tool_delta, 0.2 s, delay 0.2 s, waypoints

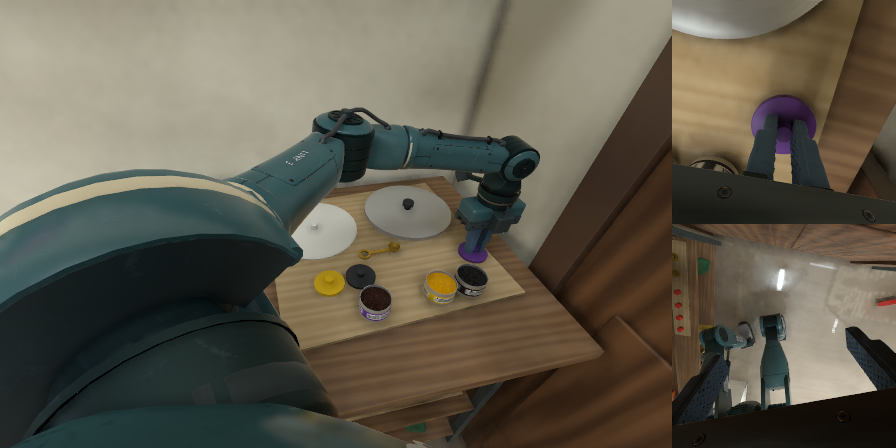R 390 228 -106, 0 100 0, 57 0 -82, 110. L 296 452 458, -1 100 0, 98 1 22, 14. Base. Head 55 40. Camera 479, 0 65 76, 100 0 0

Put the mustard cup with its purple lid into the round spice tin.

R500500500500500501500 L496483467500500500486 B499500500 E498500
